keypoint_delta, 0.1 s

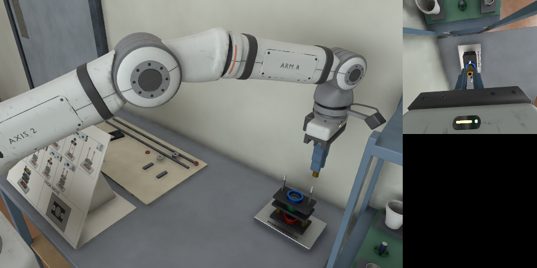R 268 409 563, 0 100 -1, -67 0 -74, 13. Base. Camera 629, 0 51 86, 100 0 0

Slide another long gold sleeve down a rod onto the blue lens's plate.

R500520500492501491508501509 B500500500
